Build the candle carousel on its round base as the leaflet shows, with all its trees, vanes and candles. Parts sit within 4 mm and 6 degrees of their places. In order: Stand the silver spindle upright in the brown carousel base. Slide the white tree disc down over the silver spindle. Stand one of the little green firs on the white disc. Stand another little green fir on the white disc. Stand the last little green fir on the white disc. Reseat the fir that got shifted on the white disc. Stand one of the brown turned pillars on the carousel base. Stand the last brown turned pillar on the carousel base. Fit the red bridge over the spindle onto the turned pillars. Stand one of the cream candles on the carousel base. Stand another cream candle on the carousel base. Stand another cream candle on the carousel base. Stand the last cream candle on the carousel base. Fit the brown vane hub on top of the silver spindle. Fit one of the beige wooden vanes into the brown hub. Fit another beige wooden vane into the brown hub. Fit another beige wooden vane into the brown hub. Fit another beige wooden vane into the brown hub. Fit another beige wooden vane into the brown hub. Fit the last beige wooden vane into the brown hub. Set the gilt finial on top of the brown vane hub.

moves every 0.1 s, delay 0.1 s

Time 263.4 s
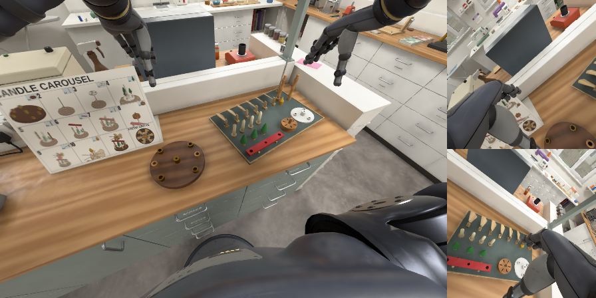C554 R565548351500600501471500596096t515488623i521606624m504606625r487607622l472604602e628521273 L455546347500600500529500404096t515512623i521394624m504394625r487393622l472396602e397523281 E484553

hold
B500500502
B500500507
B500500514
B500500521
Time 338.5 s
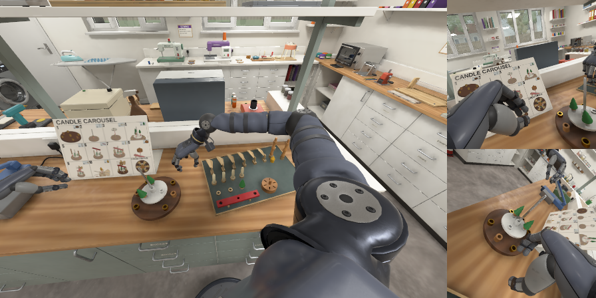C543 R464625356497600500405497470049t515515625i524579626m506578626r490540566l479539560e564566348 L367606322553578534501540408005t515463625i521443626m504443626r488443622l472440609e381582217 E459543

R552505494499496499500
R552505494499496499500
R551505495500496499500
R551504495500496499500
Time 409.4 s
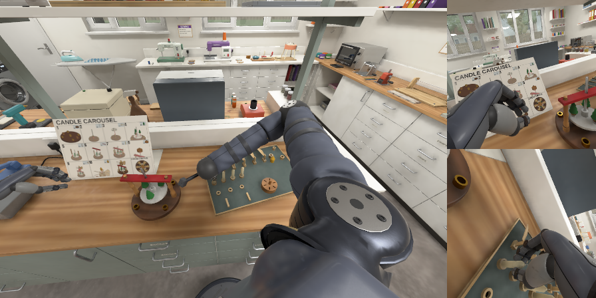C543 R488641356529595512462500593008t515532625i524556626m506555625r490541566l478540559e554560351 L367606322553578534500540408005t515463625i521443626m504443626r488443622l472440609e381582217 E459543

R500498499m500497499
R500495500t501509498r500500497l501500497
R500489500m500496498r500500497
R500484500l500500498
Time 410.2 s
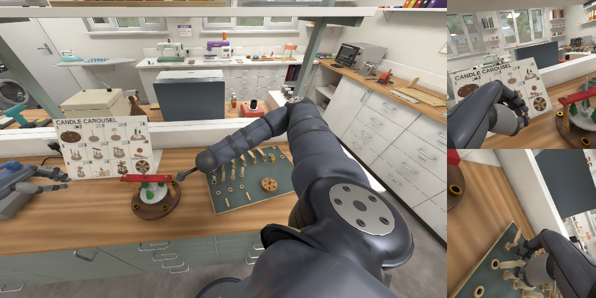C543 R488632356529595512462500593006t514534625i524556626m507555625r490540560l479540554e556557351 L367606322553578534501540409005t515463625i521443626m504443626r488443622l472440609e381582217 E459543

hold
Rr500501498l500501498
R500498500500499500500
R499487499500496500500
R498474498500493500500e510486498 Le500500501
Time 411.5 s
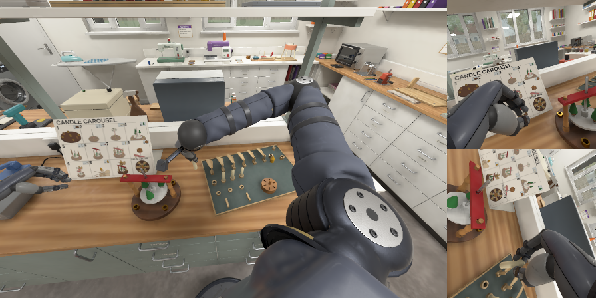C543 R468602347521595522426500568006t514534625i524556626m507555625r490542556l478542551e551542351 L367606322553578534501540408005t515463625i521443626m504443626r488443622l472440609e381582217 E459543

R452485479499485501500e460490499
R452486479500484501500t502511497i499493498m499496498r499501500e461491497
R451486479500484501500
R451490479499483501500
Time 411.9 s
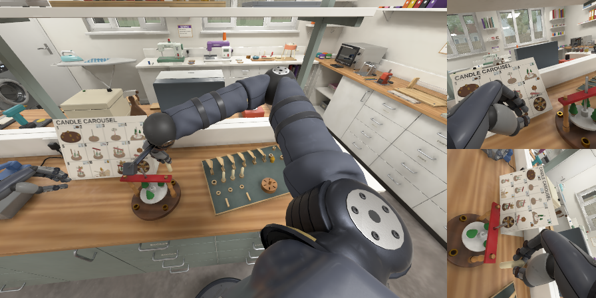C543 R447595338515596525413500549006t514534625i524556626m506555625r490542556l478542551e533537351 L367606322553578534501540408005t515463625i521443626m504443626r488443622l472440609e381582217 E459543

R453500480499482501500t502511497i498492497m500496498r500501499
R457511481499482501500e468507494
R463525484499482501500
R469538487499482501500
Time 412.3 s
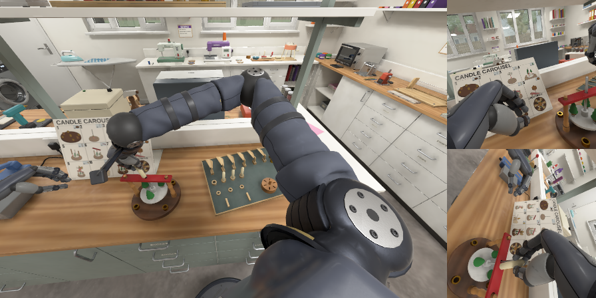C543 R426595329507596527403501525005t514535624i525556626m506555625r490543556l478542551e518538348 L367606322553578534501540408005t515463625i521443626m504443626r488443622l472440609e381582217 E459543

R476547490500482501500
R481552493500483502500e487530498
R484553494499484502500e490530498
R487551494499486501500e489529496
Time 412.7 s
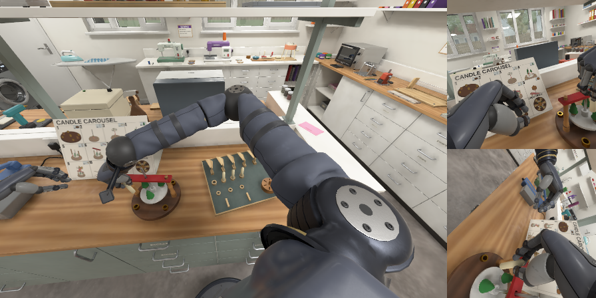C543 R414613324499596527400500498005t514535624i525556626m506555625r490543556l478542551e509549347 L367606322553578534501540408005t515463625i521443626m504443626r488443622l472440609e381582217 E459543

R492542496500491500500
R496530499
R499515500500499501500
R501505500
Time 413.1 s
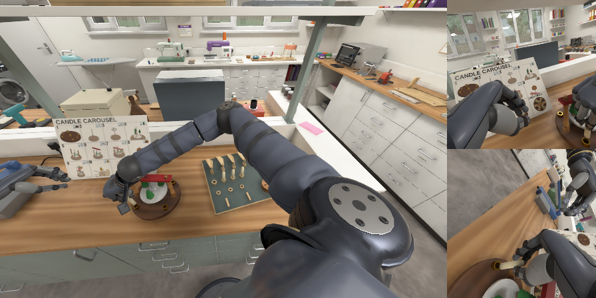C543 R409630323496596526401500484005t514535624i525556626m506555625r490543556l478542551e506558345 L367606322553578534501540408005t515463625i521443626m504443626r488443622l472440609e381582217 E459543

hold
hold
hold
hold
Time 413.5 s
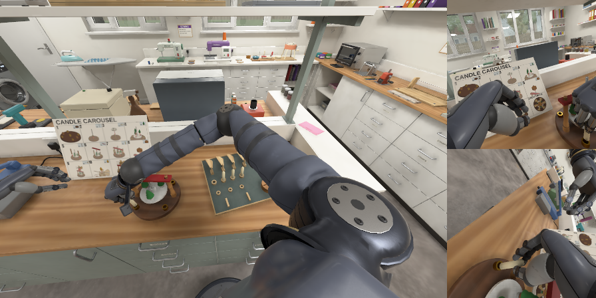C543 R409632323495596526401499484005t514535624i525556626m506555625r490543556l478542551e506560345 L367605322553578534500540408005t515463625i521443626m504443626r488443622l472440609e381582217 E459543

R501501500t503511497i497491497
R501503500499500502500
R500505501
R500506501499500502500
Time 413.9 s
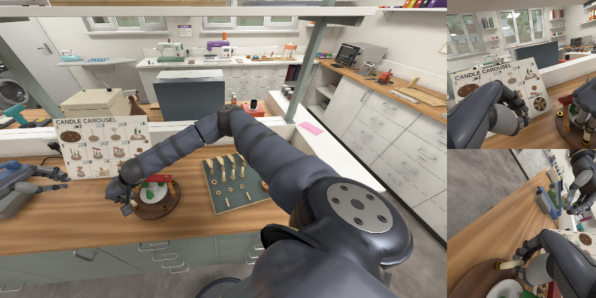C543 R409632323494596526401498484005t515535625i525556627m506555625r490543556l478542551e506560345 L367606322553578534501540409005t515463625i521443626m504443626r488443622l472440609e381582217 E459543

R499505500
R500505500
R500506500
R500506500
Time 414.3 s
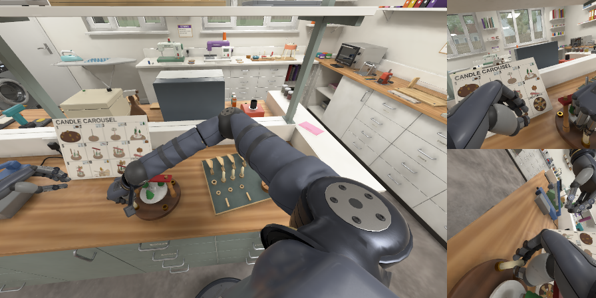C543 R409635323492597525401496484005t515535625i525556627m506555625r490543556l478542551e507563345 L367606322553578534501540408005t515463625i521443626m504443626r488443622l472440609e381582217 E459543

R500505500
R500505500
R500504500
hold
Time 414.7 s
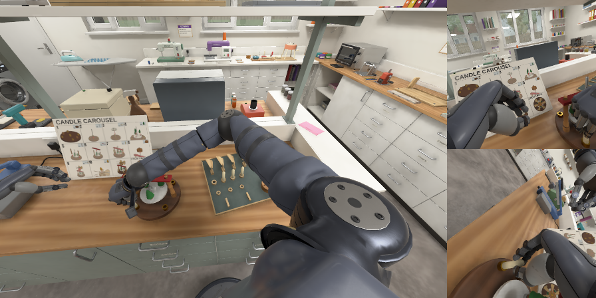C543 R409637323492597525401496484005t515535625i525556627m506555625r490543556l478542551e507564345 L367606322553578534501540408005t515463625i521443626m504443626r488443622l472440609e381582217 E459543

hold
R501501500500499500500t502506498i498494498m500498499
Rt500501500i500499500m500499500
R500501500500499500500t500499500i500501500m500501500
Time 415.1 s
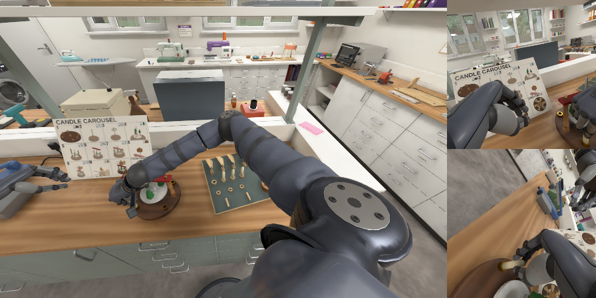C543 R409637323492597525401496483006t514535625i524556627m506555625r490543556l478542551e507565345 L367606322553578534501540409005t515463625i521443626m504443626r488443622l472440609e381582217 E459543

Rt500498500i500503500m500503500
Rt500497500i500504500m500504500
Rt500494500i500509500m500507500r500499501l500499501
Rt501493500i499509499m500509500r500499502
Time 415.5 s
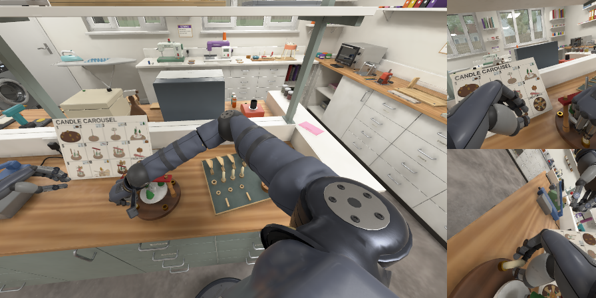C543 R409638323492597525402496483012t514532625i525560627m506558625r490543556l478542551e507565345 L367606322553578534501540408005t515463625i521443626m504443626r488443622l472440609e381582217 E459543

Rt501496500i499506499r500498506l501498505
Rr500499504l501499503
R501498500t500499500i500502500m500503501r500499507l501499506
R502487500t500493500i500507500m500508501r500499505
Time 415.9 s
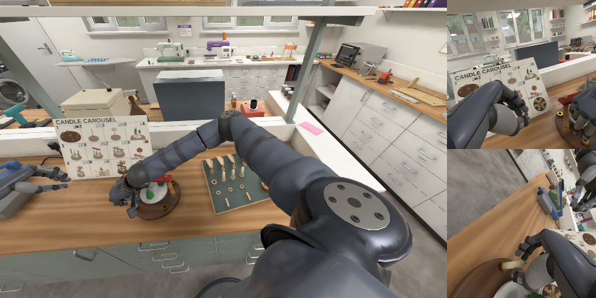C543 R409638323491597525402496483025t515527625i524567626m506566625r490541561l479540555e507565345 L367606322553578534501540408005t515463625i521443626m504443626r488443622l472440609e381582217 E459543

R504473501499501500500m500507500r500499503e505481504
R509460504498504500500r500500502l500500502e512472507
R515451507497507499500r500500501e517470508
R519448507497508499500m500501500e520470507
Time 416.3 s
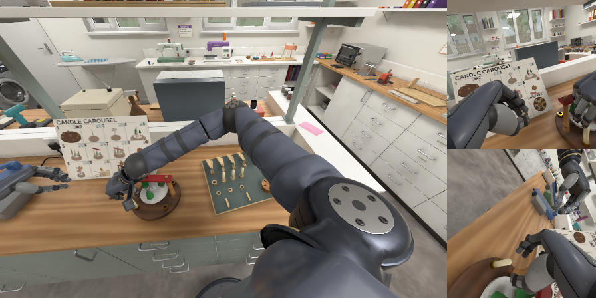C543 R412625324492597523401495487038t515520625i524574626m506573625r490540566l479539559e510558347 L367606322553578534501540409005t515463625i521443626m504443626r488443622l472440609e381582217 E459543

R520448508497508500500e523469506
R526454511496508500500
R533460514496509500500
R543475518496510499500
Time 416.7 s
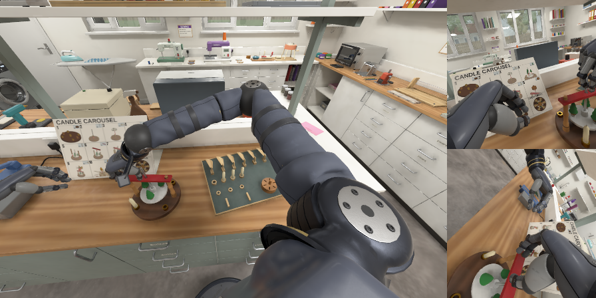C543 R422604328495598519400495499039t515520625i524574626m506574625r490540566l479539560e521546350 L367606322553577534501540408005t515463625i521443626m504443626r488443622l472440609e381582217 E459543

R549491520496510499500
R550506521496509500500e552504502
R549515521496508500500e553508499
R549520520496507499500e551511495
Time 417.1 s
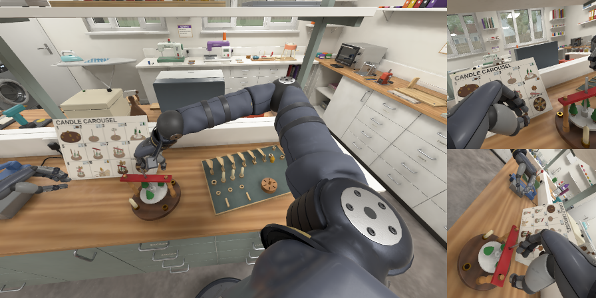C543 R443602337497599514401495514039t515520625i524574626m506574625r490540566l479539560e542544352 L367606322553578534500540409005t515463625i521443626m504443626r488443622l472440609e381582217 E459543

R548521519497507499500e550512492
R548521519497508500500
R549521519497508500500
R549521520497507499500
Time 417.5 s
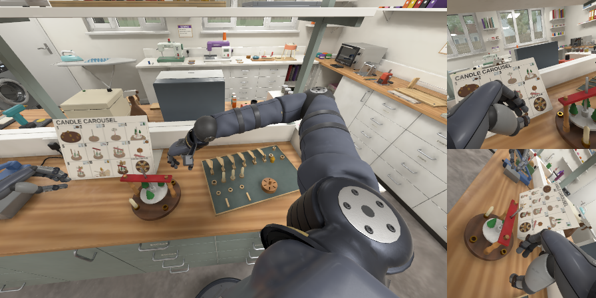C543 R464611345498600509403496525039t515520625i524574626m506574625r490540566l479539560e564549348 L367606322553578534501540408005t515463625i521443626m504443626r488443622l472440609e381582217 E459543

R548520520497507499500
R548521520496507500500
R548521519497507500500
R547522519497508500500
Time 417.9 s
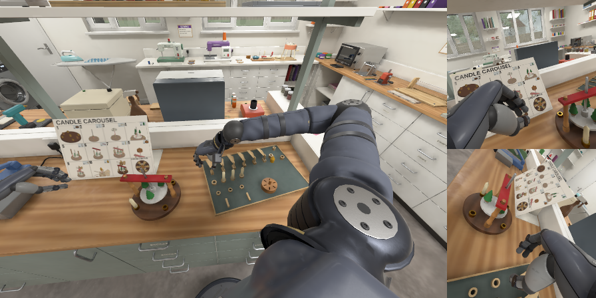C543 R485620354499600504406498535039t515520625i524574626m506574625r490540566l479539560e584554339 L367606322553578534501540408005t515463625i521443626m504443626r488443622l472440609e381582217 E459543

R542524517497508500500
R528524512498505499500
R512522505498503499500
R503513502
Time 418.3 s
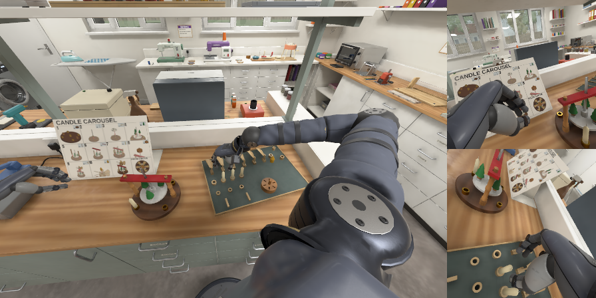C543 R500630360500600500410500544039t515520625i524574626m506574625r490540566l479539560e595556330 L367606322553578534500540409005t515463625i521443626m504443626r488443622l472440609e380582217 E459543

hold
hold
hold
R500508500501500500500t500506500i500494500m500496500
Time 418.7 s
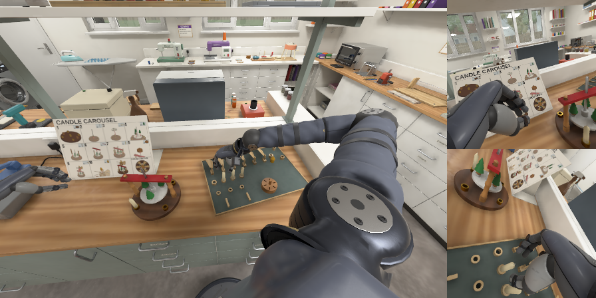C543 R501632360500600500410500545039t515520625i524574626m506574625r490540566l479539560e595556331 L367606322553578534501540408005t515463625i521443626m504443626r488443622l472440609e381582217 E459543

R500516500m500495500
R500518500t500506500i500493500m500495500
R500516500t500506500i500493500m500495500
R500512499t500505500i500493500m500495500
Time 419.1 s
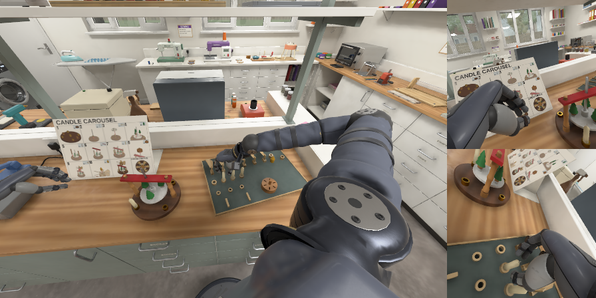C543 R501638360500600500410500544027t515526625i524567626m506569625r490540566l479539560e594557332 L367606322553578534501540408005t515463625i521443626m504443626r488443622l472440609e381582217 E459543

R500508499t500505500i500493500m500495500
R500504500t500505500i500493500m500495500
Rt500505499i500493499m500495500
Rt500506499i500493499m500495500
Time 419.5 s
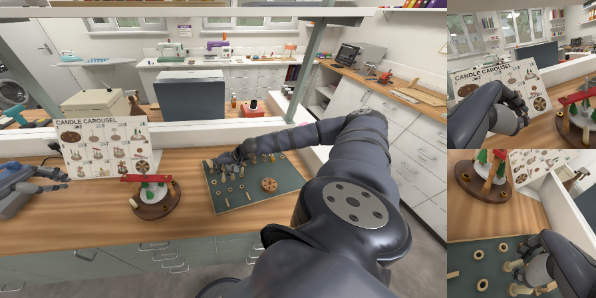C543 R501641360500600500410500545013t515532625i524558626m506562625r490540566l479539560e592557333 L367606322553578534501540408005t515463625i521443626m504443626r488443622l472440609e381582217 E459543

Rt500505500m500495500
Rt500499500i499499500m500495500
Rm500495500
Rt501504499i499497499m500499499
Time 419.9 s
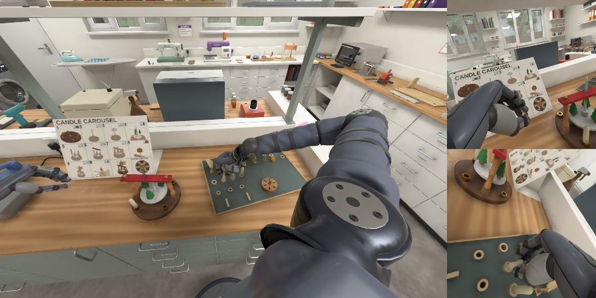C543 R501641360500600500410500544008t514533625i524556626m506557626r490540566l479539560e592557333 L367606322553578534501540408005t515463625i521443626m504443626r488443622l472440609e381582217 E459543

Rt501511498i499495499m500499499r500500499l500500499
Rt501512497r500500497l501500497
Ri499495498
R500498500t501508498i499494498m500496498r500500497l501500497
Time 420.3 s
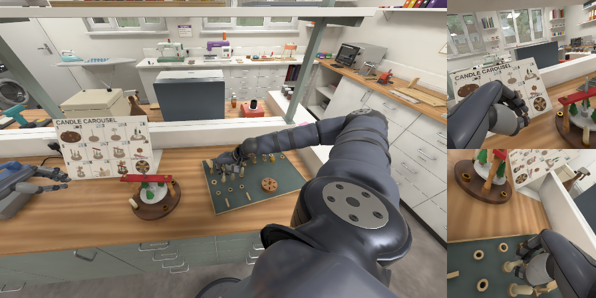C543 R501641360500600500410500544006t514535625i524556626m506558626r490540564l479539558e592557333 L367606322553578534501540408005t515463625i521443626m504443626r488443622l472440609e381582217 E459543

R500495500r500500497l500500498
R500489500l500500498
R500484500r500500497l500500498
R500480500
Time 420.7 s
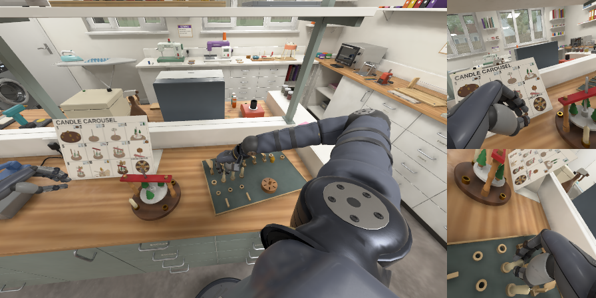C543 R501638360500600500410500545006t514535625i524555626m507557625r490540561l479539555e593557332 L367606322553578534501540408005t515463625i521443626m504443626r488443622l472440609e381582217 E459543

R500481499r500501498l500501498
R500488500
R500496500
Rr499501499l500501499
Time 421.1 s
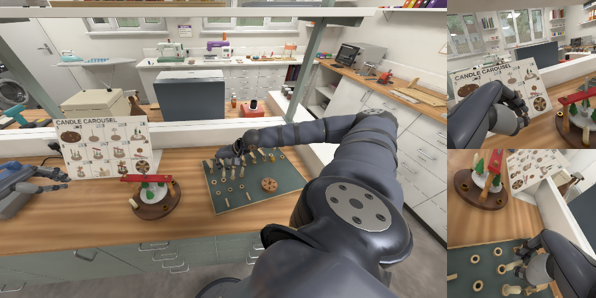C543 R501632360500600501410500545006t514535625i524555626m507557625r490541559l479540553e595556331 L367606322553578534501540409005t515463625i521443626m504443626r488443622l472440609e381582217 E459543

hold
R499499500
R495491499500498500500
R487484499500496500500
R470486498499493500500e479496519
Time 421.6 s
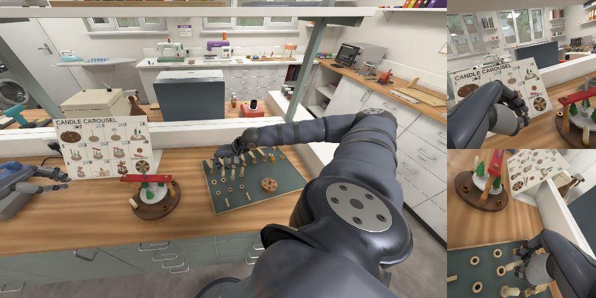C543 R499629360500600500410500543006t514535625i524555626m507557625r490542558l478541552e595556331 L367606322553578534500540408005t515463625i521443626m504443626r488443622l472440609e381582217 E459543

R455493498499491499500e463495529
R448497498500491499500e455496532
R447499497499491499500e453497528
R448498497499490499500e451498524
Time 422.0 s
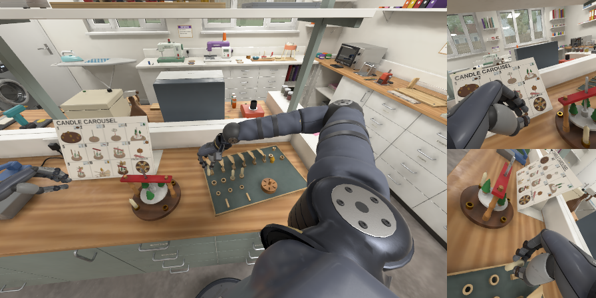C543 R480627358501600499405502531006t514535625i524555626m507557625r490542558l478541552e581554341 L367606322553578534501540408005t515463625i521443626m504443626r488443622l472440609e381582217 E459543

R449497496499490500500t503509498r500501499e451498520
R449498496500491500500e450499516
R448498497500491500500t503510497i498494498m499496498e449500513
R448498497499491500500t502508498i498495498m499497499e449501510
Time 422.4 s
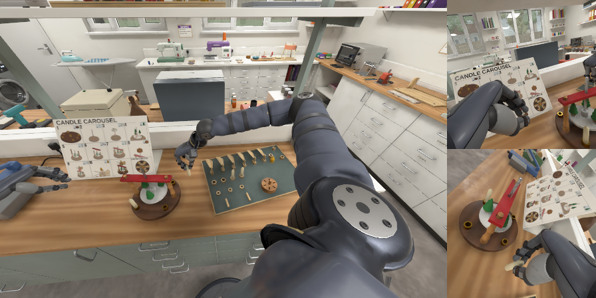C543 R457626357503600498401503517006t515535625i525555626m507557625r490542557l478541552e559553350 L367606322553578534500540409005t515463625i521443626m504443626r488443622l472440609e381582217 E459543

R448498496499491500500t502509497e449502505
R449498496500491500500i499493497m500496498e448503502
R449497497500491500500t502510497r500501499l500501499
R449497497499491500500t502511497
